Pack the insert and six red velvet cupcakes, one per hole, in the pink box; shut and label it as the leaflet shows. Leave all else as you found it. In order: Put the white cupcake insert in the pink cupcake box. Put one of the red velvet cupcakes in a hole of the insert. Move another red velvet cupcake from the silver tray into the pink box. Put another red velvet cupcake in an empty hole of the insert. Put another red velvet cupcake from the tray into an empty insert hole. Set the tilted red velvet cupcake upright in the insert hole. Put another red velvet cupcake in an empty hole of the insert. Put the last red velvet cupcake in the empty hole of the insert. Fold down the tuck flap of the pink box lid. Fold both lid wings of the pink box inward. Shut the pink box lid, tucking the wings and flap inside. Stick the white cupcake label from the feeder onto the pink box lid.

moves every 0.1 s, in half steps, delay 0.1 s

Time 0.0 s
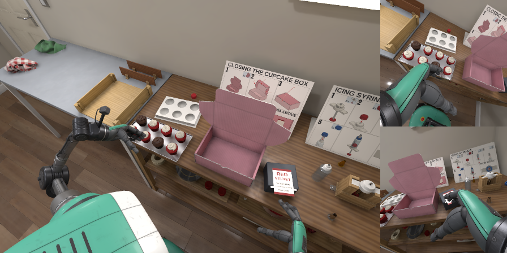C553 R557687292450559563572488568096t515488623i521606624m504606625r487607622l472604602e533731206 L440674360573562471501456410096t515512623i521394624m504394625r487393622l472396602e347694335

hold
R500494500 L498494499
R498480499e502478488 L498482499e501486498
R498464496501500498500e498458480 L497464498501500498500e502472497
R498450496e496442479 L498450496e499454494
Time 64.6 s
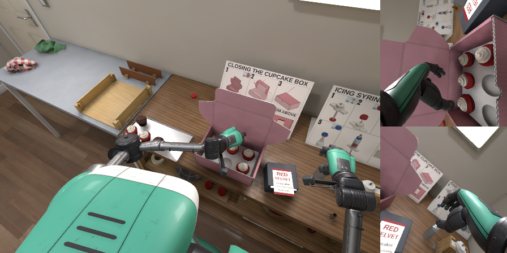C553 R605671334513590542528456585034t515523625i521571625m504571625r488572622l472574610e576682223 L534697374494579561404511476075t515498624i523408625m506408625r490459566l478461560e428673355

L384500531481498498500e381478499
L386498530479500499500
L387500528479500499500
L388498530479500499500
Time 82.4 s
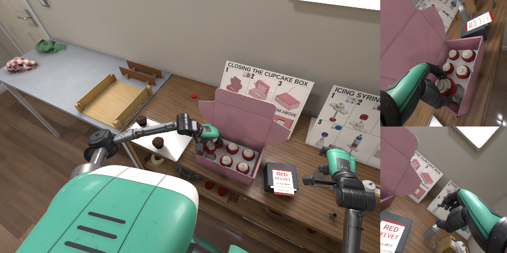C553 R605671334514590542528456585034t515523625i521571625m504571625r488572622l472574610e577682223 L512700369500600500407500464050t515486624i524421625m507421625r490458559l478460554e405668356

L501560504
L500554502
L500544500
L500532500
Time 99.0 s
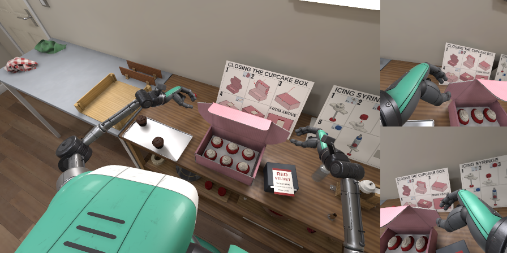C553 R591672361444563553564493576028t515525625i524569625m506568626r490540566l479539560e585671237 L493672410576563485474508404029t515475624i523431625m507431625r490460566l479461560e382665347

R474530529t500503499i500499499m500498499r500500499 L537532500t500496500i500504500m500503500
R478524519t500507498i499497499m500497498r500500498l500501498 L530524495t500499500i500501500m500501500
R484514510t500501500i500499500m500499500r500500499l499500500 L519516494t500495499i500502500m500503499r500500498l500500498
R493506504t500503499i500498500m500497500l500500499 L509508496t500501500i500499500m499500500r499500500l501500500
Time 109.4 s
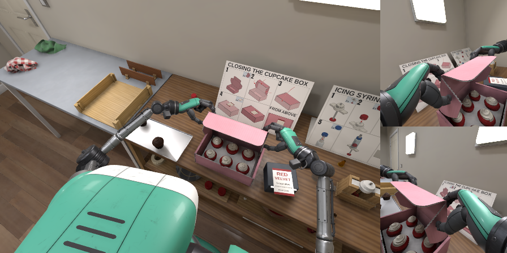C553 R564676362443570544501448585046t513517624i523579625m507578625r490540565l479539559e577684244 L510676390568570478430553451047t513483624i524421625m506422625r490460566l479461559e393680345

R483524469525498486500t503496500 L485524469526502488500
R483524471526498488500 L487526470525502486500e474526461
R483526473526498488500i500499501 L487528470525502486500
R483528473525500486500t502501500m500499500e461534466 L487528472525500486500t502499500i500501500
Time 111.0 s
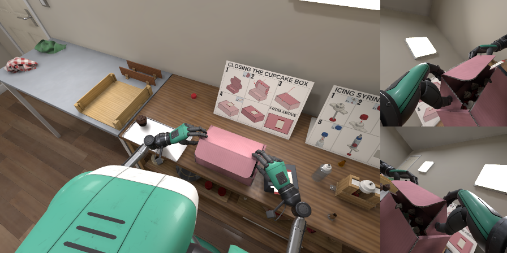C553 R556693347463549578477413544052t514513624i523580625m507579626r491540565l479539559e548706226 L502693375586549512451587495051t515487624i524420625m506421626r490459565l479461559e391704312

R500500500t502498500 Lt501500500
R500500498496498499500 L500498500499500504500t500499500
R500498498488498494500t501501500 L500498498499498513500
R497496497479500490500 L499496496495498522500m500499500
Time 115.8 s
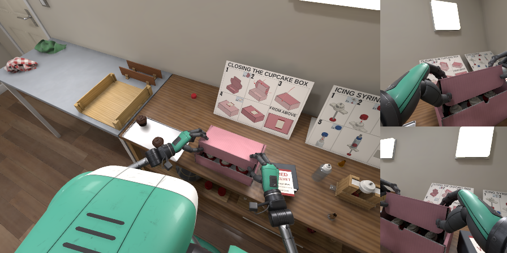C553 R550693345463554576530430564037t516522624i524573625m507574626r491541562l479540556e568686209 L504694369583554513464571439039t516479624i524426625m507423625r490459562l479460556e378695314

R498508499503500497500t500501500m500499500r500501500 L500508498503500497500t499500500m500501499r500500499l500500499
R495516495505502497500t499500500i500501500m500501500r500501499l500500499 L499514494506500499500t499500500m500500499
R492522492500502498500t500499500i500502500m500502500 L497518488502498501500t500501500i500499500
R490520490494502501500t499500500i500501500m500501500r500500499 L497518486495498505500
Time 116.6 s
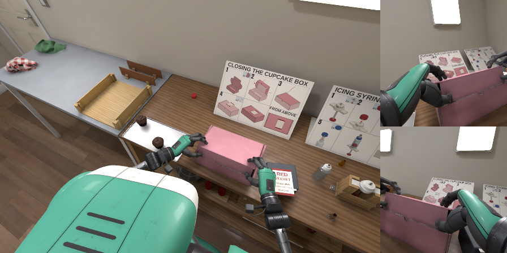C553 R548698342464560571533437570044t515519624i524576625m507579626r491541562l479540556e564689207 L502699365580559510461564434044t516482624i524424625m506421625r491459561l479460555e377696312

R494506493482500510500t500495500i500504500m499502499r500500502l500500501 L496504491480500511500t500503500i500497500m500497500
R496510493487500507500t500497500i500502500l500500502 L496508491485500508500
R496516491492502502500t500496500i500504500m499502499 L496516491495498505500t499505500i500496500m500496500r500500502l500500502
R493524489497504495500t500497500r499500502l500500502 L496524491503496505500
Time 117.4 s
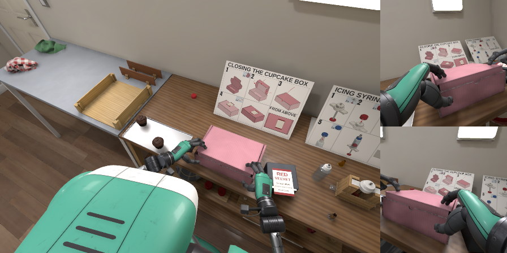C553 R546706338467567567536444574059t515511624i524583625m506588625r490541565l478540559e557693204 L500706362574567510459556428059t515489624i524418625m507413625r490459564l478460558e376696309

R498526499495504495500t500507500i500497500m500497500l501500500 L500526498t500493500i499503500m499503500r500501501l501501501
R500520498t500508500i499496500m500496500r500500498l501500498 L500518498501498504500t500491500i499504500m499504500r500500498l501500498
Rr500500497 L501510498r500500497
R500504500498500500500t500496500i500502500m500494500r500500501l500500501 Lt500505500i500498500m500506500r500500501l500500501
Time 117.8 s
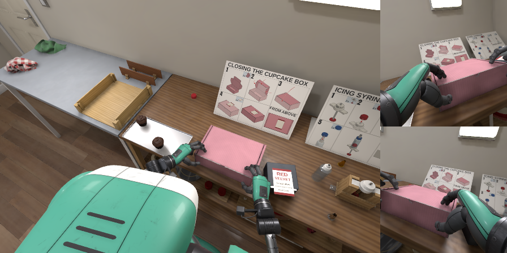C553 R546710338471569566536444574052t515517624i523580625m507588625r490540565l479539558e552696204 L500710361571569513459556429050t515482624i523421625m506413625r490460564l479461558e378699305

Rm500492500 L500504500m500507500r500500502l500500502
Rt500494500m499491500r500500502l500500502 Lm500508500r500500502
R500500500m499490500 L500500500m500509500r500500501
R506482492m499489499 L490484500m499510499
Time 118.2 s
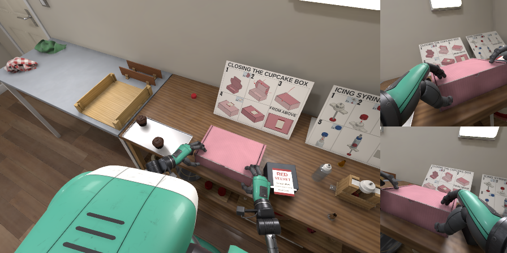C553 R546710338471569566536444574057t515513624i524582625m507587626r490540566l479539560e552696204 L500710361571569513459557429057t515488624i523418625m507413626r490460566l479461559e378699304

R516460482t500503500i500497500m499497499 L482466504t500497500i500503500m499503499
R528442479498500499500t500509500i500492500m500504500 L484450510494502501500t500495500i500505500m500496500
R541438480499498496500t500512500i500488500m500508500 L496444517490506502500e479454570
R563438488499496494500t500503500i500499500m500495500 L522456534483510506500t500496500i500505500m500496500
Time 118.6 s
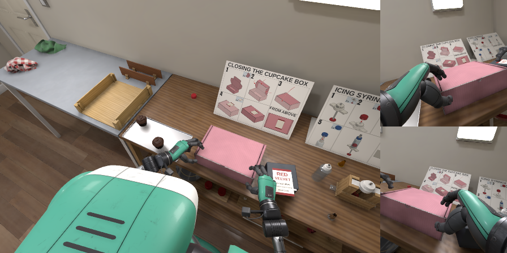C553 R550702334472570565536445575049t515517625i524577625m506584625r490540566l479539560e556691201 L497704363571570511458554427051t515485625i523421625m506417625r490460566l479461559e375695308

R581440494496494491500t501514497i499495499m500484498r500501498l500500498 L548472546477514507500t500496500i500505500
R576450493497494488500t500502500i500497500m500495500r500501500l500499500 L554484545477514507500t500496500i500505500
R561464488499494488500t500502500m500496500r500500501 L543488535479512507500t500496500i500505500
R551470482501494487500t499497501m500497501l500500501 L535490527483510506500t500496500i500505500
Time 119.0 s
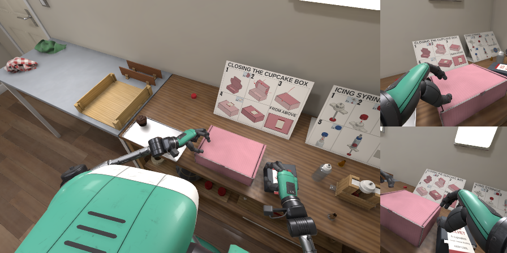C553 R565692332474573563529444578032t516526624i523571625m506575625r490541565l478539559e572671199 L506699370567574494448541425045t515481625i523427625m506414625r490460566l479461559e379687328

R541476480504494489500i500499500m500496500e527406492 L530488524484510504500i500505500
R522492481506496490500m500495500e514426491 L527492520488508503500t499496500i500505500
R522508472504502491500t501508498i500495499m500497499r500500499e488482476 L522494517490506502500t499496500i500505500e519496518
R516514470504502491500t502520494i499489497m500491497r500500497l501500497e457556463 L520496514492504502500t500496500i500505500e521492522
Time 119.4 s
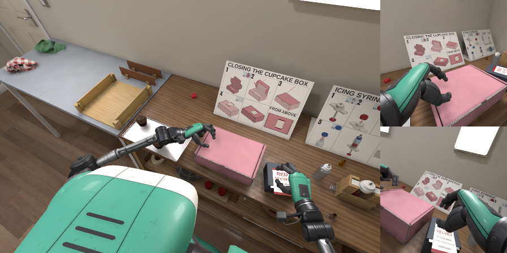C553 R572688329477574564523440577032t515524624i524570625m506572625r490540566l478539560e578653197 L511697374564575483443532425039t515477625i523433625m506414625r490460566l479461559e386684338

R506510472508498492500t500499500i500499500m500500501r500500499l501500500e439600465 L519494512492506502500t500496500i500505500
R492508475510494491500i500504501m500500501r500500501 L518494514492506502500t500496500i500505500
R496510474508496492500m500503502 L518494514492504502500t500496500i500505500
R501516469508496492500r500500501 L521496518491504504500t500496500i500505500
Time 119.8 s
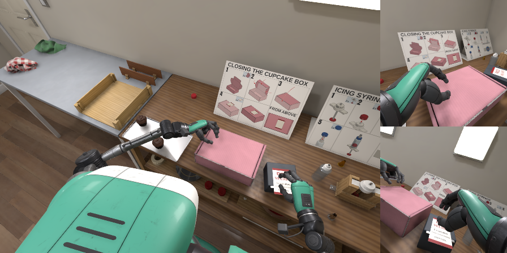C553 R573691322482571568518435574026t515527623i523567625m506569625r490540566l479539559e567667190 L516697377562575476439526425030t515472625i523439625m506414625r490460566l479461559e391682342

R501530451517498486500e382596480 L531494526487508505500t500496500
R499542433527500482500e343604487 L540490530482512504500t500496500
R505538433533504482500 L534490523486510503500t500496500
R515530449534508486500 L520494514492504502500t500496500
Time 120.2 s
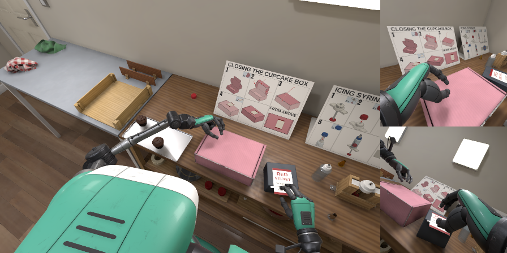C553 R574696314487565575511426566030t515525624i523569625m506569625r490540566l479539560e544686186 L521696381558574466434518427024t515468625i523443625m506414625r490460566l479461559e400681347

R518538473528508489500 Lt500500499i500501499m500501500
R517552492521506493500 L501500504498500500500t501491496i499505498m500506499r500500499l500500499
R511548504512502497500 Lt500499500i501500500m500502500r500499500l500500501
R506534507 Li501499501m500505500r500499500
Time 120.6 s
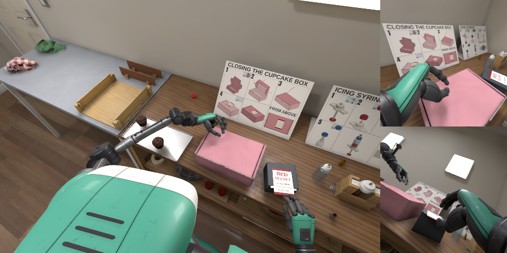C553 R577704308496547588508412547030t515524624i523569625m506569625r490540566l479539560e521700196 L524695383556573462432514428015t516462623i523446624m506417625r490460566l479461559e404681349

R501516504 Lt499503502m500504501r500500501l500500501
Lt500500501
Lt500499500m500505500
Lm500505500
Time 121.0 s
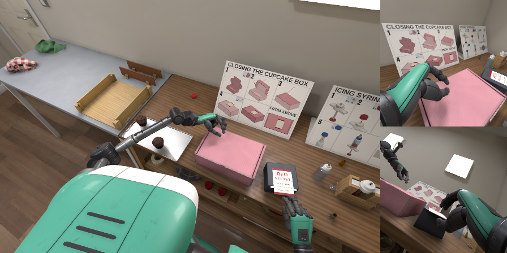C553 R578707309496546589507412546030t515524624i523569625m506569625r490540566l479539560e519703199 L524695383556573462432514428016t515463625i524444626m506422625r490460567l478461560e404680349

Lm500505500
Lm500505500
R501500498 Lm500505500
R501498498 Lm500505500
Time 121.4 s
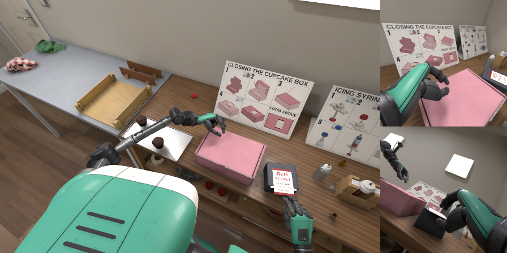C553 R578707309496546588507412547030t515524624i523569625m506569625r490540566l479539560e520702199 L524695383556573462432514428012t515462624i524444626m506428625r490460567l478461560e404681349

Lm500505500
Lm500505500
Lm500505500
Lm500505500
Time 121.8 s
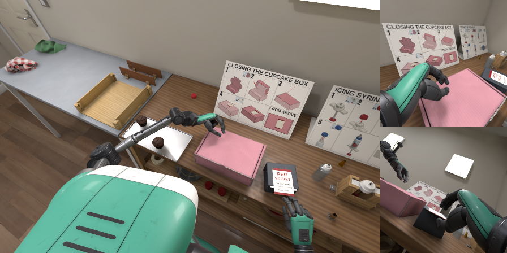C553 R578707308496547588507412547030t515524624i523569625m506569625r490540566l479539560e520702199 L524695383556573462433514428009t515462624i524444626m506434625r490460567l478461560e404681349

R504504507e508500500 Lm500505500
R509510521e517506510 Lm500505500
R512514532t500501500i500499500m500499500e521512520 Lm500505500
R510512535t501508499i500496499m500496499r500500498l500500499e519512522 Lt500495499i499502499m500502499r500500499
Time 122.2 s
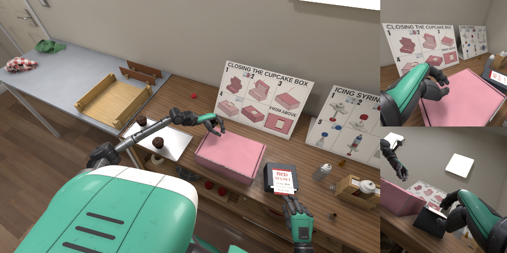C553 R579708310496546588507412547030t515524624i523569625m506569625r490540566l479539560e521703200 L524695383556573462433514428006t515462624i524444626m506439625r490460567l478461560e404680349

R510508533t500501500i500499500m500499500r500500499l499500500 Lt500501500i499500500m500503500
R505504530t501508498i500495499m500495498r500500498l500500499 Lt500501500
R504502526t500498501i500501501m500501501r500500501l500500501 Li500499500
R502500518m500501500
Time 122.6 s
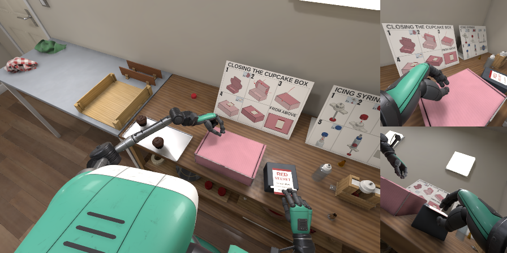C553 R581710318496546588507412547021t516530623i524565625m506566624r490540565l478539559e525705204 L524695383556573462433514428004t515462624i523444625m506443625r490460566l478461560e404680349

R502502510m500502501
Ri500501500
hold
R500498500t500503500i500496500m500497500
Rt500506500i500494500m500495500
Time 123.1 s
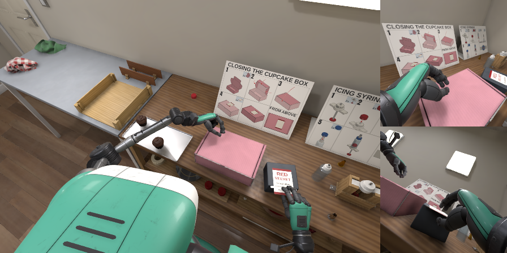C553 R581710320496546588507412547026t515527625i524567626m506567625r490540566l478539560e527706206 L524695383556573462433514428004t515463624i523444625m506444625r490460566l478461560e404681349

Ri500494500m500495500
Rt500505500i500494500m500495500
Rt500505500i500494500m500495500
Rt500505500i500494500m500495500
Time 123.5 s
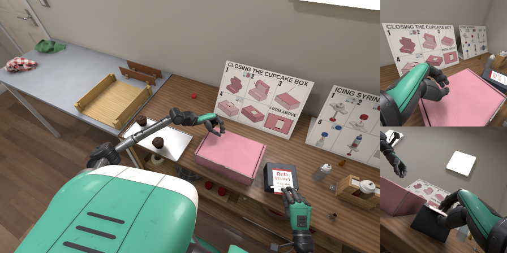C553 R581710320496547588507412547013t515533625i524560626m506561625r490540566l478539560e527706206 L524695383556573462433514428004t515463624i523444625m506444625r490460566l478461560e404681349

Rt499505500i500493500m500495500
Rt499505500i500493500m500495500
Rt500505500m500495500
Rt500506500i500497499m500495500
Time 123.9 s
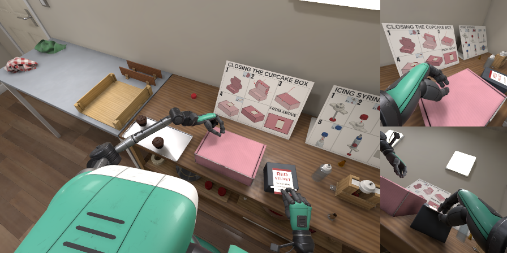C553 R581710320496547588507412547002t515538625i524554626m506556626r490540566l478539560e527706206 L524695383556573462433514428004t515463624i523444625m506444625r490460566l478461560e404681349

Rt501508497i499494498m500497498r500500499l501500499
Rt502516493i497490496m499494496r500500497l501500497
Rt503522490i496487495m499491494
Rr500500497
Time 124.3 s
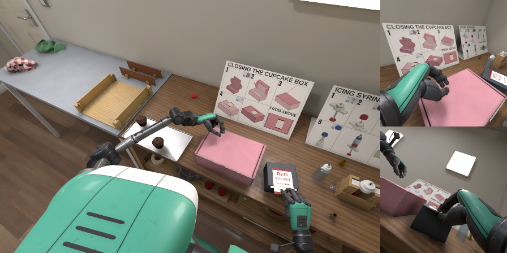C553 R581710320496546589507412546000t515541624i524552626m506554625r490540564l479539558e527706206 L524695383556573462433514428004t515463624i523444625m506444625r490460566l478461560e404680349

Rt503519492i497487494r500500497l501500497
hold
Rr500500497
R500502498i495488495r500500497l500500498
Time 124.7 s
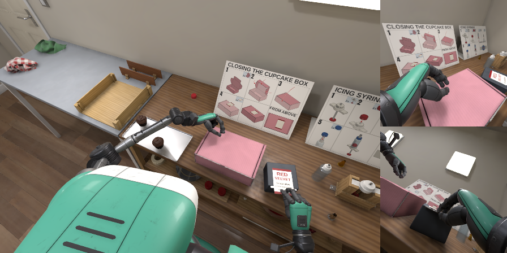C553 R581710320496546589507412546000t515541624i526552626m506554625r490540561l479539555e527706206 L524695383556573462433514428004t515463624i523444625m506444625r490460566l478461560e404681349

R497496488
R495486479
R495476470i497486494r500501498l500501498
R494466466
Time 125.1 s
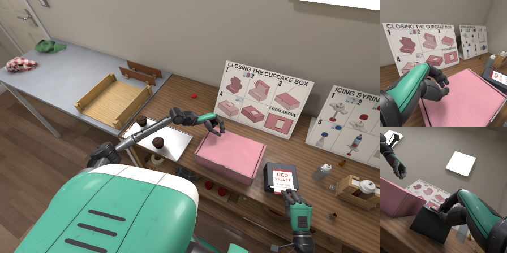C553 R581708318496546588507412547000t515542624i523552626m506553624r491540559l479539553e526705205 L524695384556573462433514427004t515463624i523444625m506444625r490460566l478461560e404681349

R496456472
R497448480i495490496r499501499l500501499e507480468
R500440490e518480471
R498432500e525480476 L500500500
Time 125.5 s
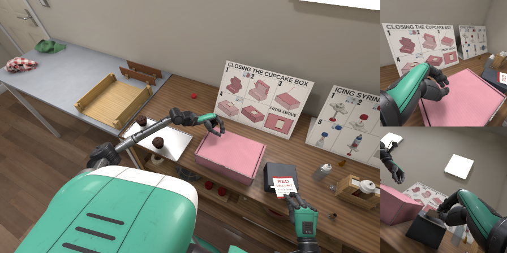C553 R580699312496547588507412547000t514541624i525550625m506553625r490541557l479541551e526702199 L524695383556573462432514428004t515463624i523444625m506444625r490460566l478461560e404681349

R495428515502502500500r500502499l500501499e533484484
R486432530502504500500e539484489
R468452548503508497500e529492500 L500500500
R450472561505512497500e516500507
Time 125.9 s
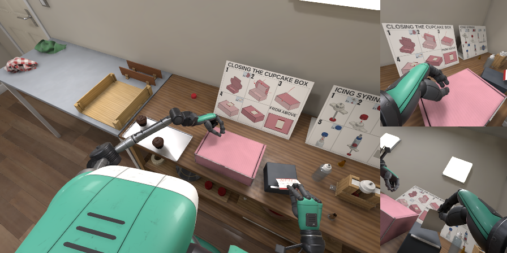C553 R578685317498546589508412546000t514542624i523550626m506553624r490543556l478542551e532698195 L524695383556573462433514428004t515463624i523444625m506444625r490460566l478461560e404681349

R439488565506514499500
R435498566506516499500
R434502569507516496500
R434504569507516496500e553502533
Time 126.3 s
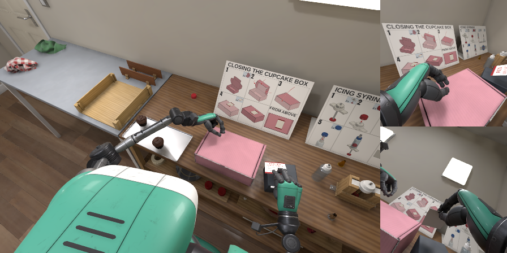C553 R566683330507543590511410542000t514542624i523550626m506553624r490543556l478542550e537698197 L524695383556573462433514428004t515463624i523444625m506444625r490460566l478461560e404681349

R434504569508516498500e560504546
R435506566506514499500e537518561
R435506566505514497500e499538574
R433504567503514497500e469548579
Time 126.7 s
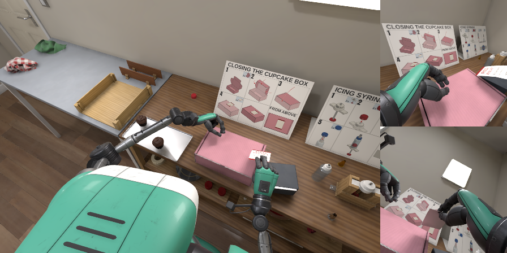C553 R555683342517538591514408536000t514542624i523550626m506553624r490543556l478542550e547700206 L524695383556574462433514428004t515463624i523444625m506444625r490460566l478461560e404680349

R434506562503514497500e452546577
R439508555504512499500e446538568
R448510543504506499500e454526552
R458512532502502500500
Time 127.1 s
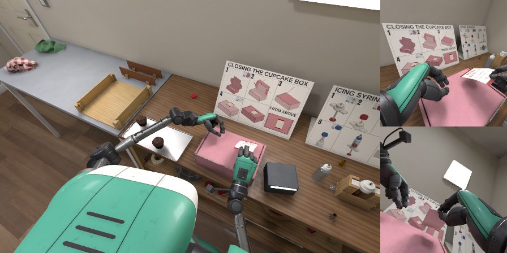C553 R541685357527535590516406531000t514542624i523550626m506553624r490543556l478542550e538709222 L524695383556573462433514428004t515463624i523444625m506444625r490460566l478461560e404680349

R470514519
R478512511
R487508505
hold
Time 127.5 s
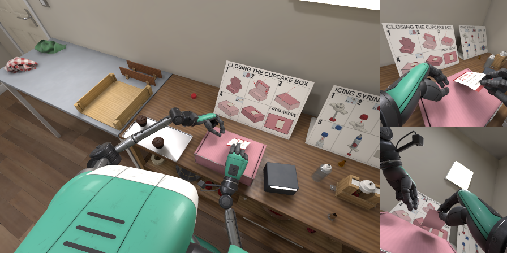C553 R535687360528534590516406531000t514542624i523550626m506553624r490543556l478542550e533712227 L524695383556573462433514428004t515463624i523444625m506444625r490460566l478461560e404681349

hold
hold
R500506498507502513500
R498512499514504524500t505518492i497489495 L503500497
R496518499511504522500 L518502488
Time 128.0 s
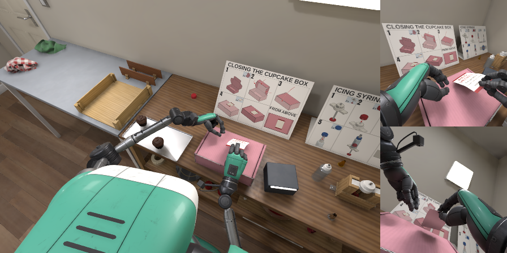C553 R535687361528534590517406530000t514542624i523550626m506553624r490543556l478542550e532712228 L524695383556573462433514428004t515463624i523444625m506444625r490460566l478461560e404681349

R498522499508502515500 L533506476
R497524495 L546508467
R496524493499500504500 L549508464
R496524491 L551506462
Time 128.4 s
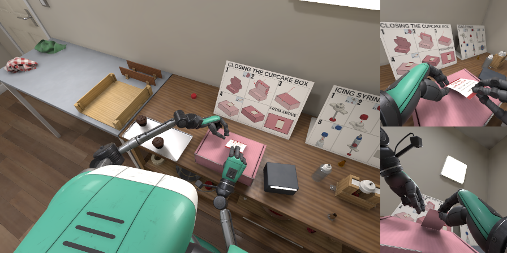C553 R534692360525531592530407523000t514542623i523550625m506553624r490543556l478542550e531712227 L530696379556573462432514428004t515463624i523444625m506444625r490460566l478461560e408682349

R493524489497500503500 L549510464
R493524487 L539514473500498500500
R495524489 L526520480
R496522493498500500500 L514526489
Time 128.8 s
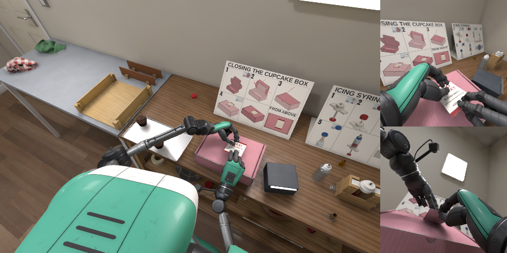C553 R532697358524533591532409525000t514542623i523550625m506553624r490543556l478542550e530712225 L539698372556573462433514427004t515463624i523444625m506444625r490460566l478461560e416685348

R497518495 L505528495
R497510497 L500530500
R500504498 L498530500
L500524500
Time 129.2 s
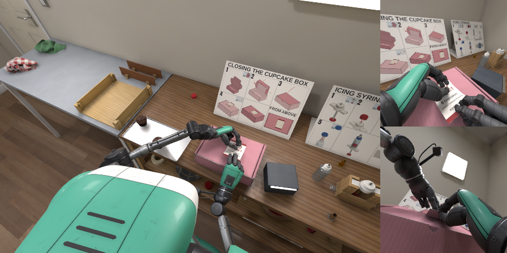C553 R532701357524534591532409525000t514542623i523550625m506553624r490543556l478542550e531711224 L541704370556573462433514427004t515463624i523444625m506444625r490460566l478461560e417687346

L500520500500500502500
L500520500
Lm500499501
L498520499
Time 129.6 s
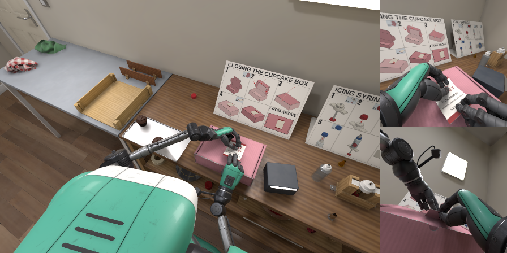C553 R532701357524534591532409525000t514541623i523550625m506553624r490543556l478542550e531711224 L541705370557573463433515427003t516462624i523444625m506445624r490460566l478461560e417687346

Lt499501500m500498502
Rt504514495i499492497m499494497
R500498502t501505498i500497499m500498499 Lt499498500m500499501l501500499
R502496501t500499500i500501500m500501500 Lt500494498i500502499m500501500r500500498l501500498
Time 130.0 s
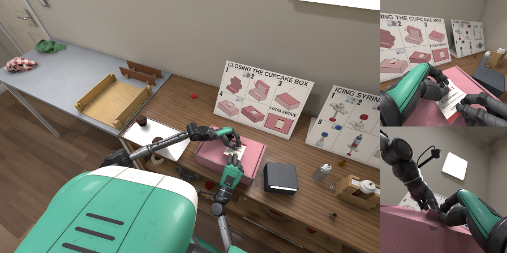C553 R532701357524534591532409525000t514541623i523550625m506553624r490543556l478542550e531711224 L541705370557573463433516427003t516462624i523444625m507444624r490460566l478461560e417688346

R503494503t500499500 Lt500490497i499505499m499503499r500500497l501500497
R503492503t500498500i500502500m500502500
R505490503t500498500i500503500m500503500 Lt499506502i500498501m499499502r500500502l500500501
R505492503t500494500i499508500m500506500r500499501l500499501 Lr500500502
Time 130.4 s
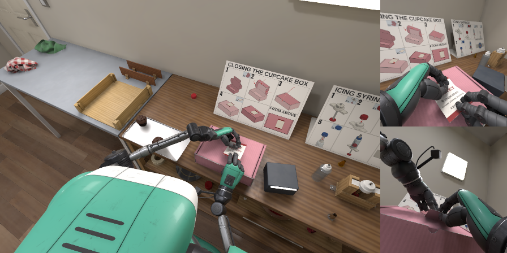C553 R532700357524534591532409525000t514539624i523552626m506555625r490543556l478542550e531711224 L541705370557573463433516427000t515456622i523446625m507444623r490460563l479461557e417688346

R503494503t500487500i500516501m500511501r500499502l501497503 Lm500499503
R502496501t500484500i500513500r500498506l500499504 Lm500498503r500500501l500500501
R497496495t501486500m500507501r500499504l500499503
R493498487t502490499m500503500r500497504l500500506 Lt500502501
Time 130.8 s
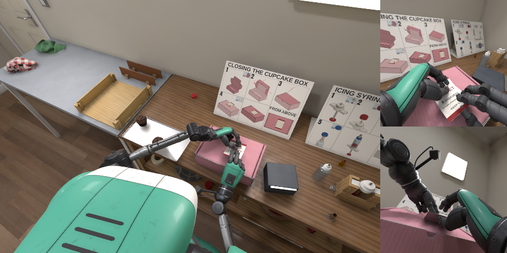C553 R533698357524534591532409525022t514528624i523565626m506564625r490542558l478540553e531711224 L541705370557573463433516427002t515461624i523444625m507445624r490460565l479461559e417688346

R490498482t502496499i501501500r500498503 Lt500502501
R486496476t503500499r500499503 Lt500502500m499496503
R480494468t502502500r500500502 Lt500501500m499495504
R476494460t502504500r500500502l501500501 Lt500500499m499493505
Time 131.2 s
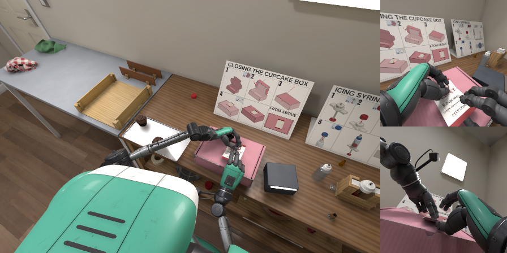C553 R532698355525534591532409525035t514518624i524567626m506567625r490539563l478539559e530711222 L542705370557573462433515427003t515463625i523444625m506448623r490460566l479461560e417688346

R480496466t502505500r500500502 Lt500499500m500488507
R486496476t502506500r500501501 Lm500484508
R492496485t502506499r500501501 Lm501482509
Rt501505500 Lm501481509
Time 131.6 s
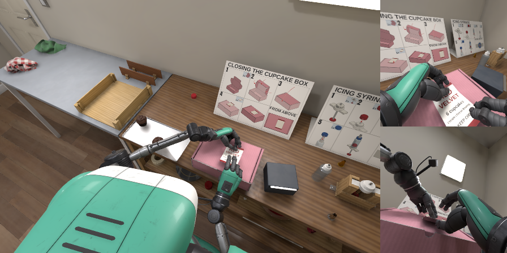C553 R528697349524533591532409525031t515521624i524567626m506567625r490539565l479539560e530710217 L541705370557573462433515427000t515463625i523444625m505452621r490460566l479461560e417688346

R500502502t499503500 Lm501480509
Lm501480508
Lm501479508
Lm501478508
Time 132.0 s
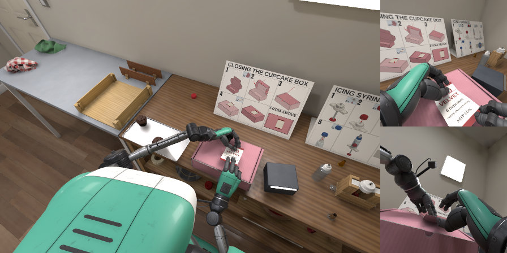C553 R527697348524534591532409525027t516526624i524567626m506567625r490540566l479540560e529709216 L541705370557573463433515427001t515463625i523444625m506449623r490460566l479461560e417687346

R505502505 Lm501479508
R506504507 Lm501480508
hold
hold
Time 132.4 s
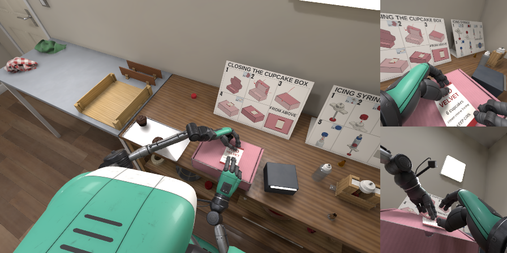C553 R528697348524534591532409525026t515526624i524567626m506567625r490540566l479540560e530710216 L541705370557573463433515427005t515463625i523444625m506443625r490460566l479461560e417687346

hold
Lm500484505
Lm500485505
R508498498e509498496 L502516501
